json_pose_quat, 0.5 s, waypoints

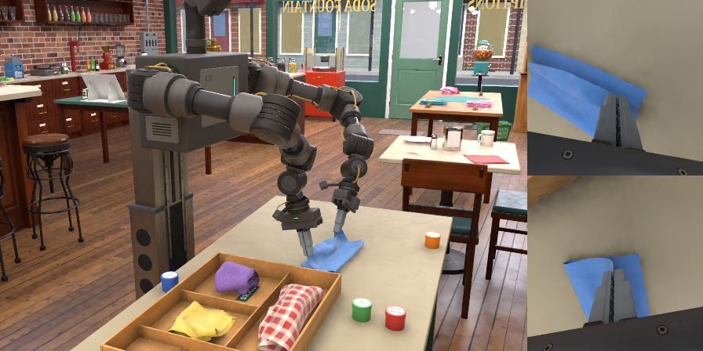R 460 -64 50, 26 -2 -96, -96 5 -26, 2. L 470 150 44, -5 -52 -85, 7 85 -52, 2. Base. Camera 1000 -1350 657, -45 85 -26, 88 47 0
{"right": {"position": [0.460, -0.064, 0.050], "rotation": [0.089, -0.683, 0.718, -0.098], "gripper": 0.002}, "left": {"position": [0.470, 0.150, 0.044], "rotation": [0.013, -0.042, -0.962, 0.269], "gripper": 0.002}, "base": [0.000, 0.000, 0.000]}

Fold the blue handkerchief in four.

{"right": {"position": [0.452, -0.063, 0.022], "rotation": [0.116, -0.677, 0.716, -0.125], "gripper": 0.000}, "left": {"position": [0.462, 0.151, 0.021], "rotation": [0.012, -0.043, -0.965, 0.258], "gripper": 0.000}}
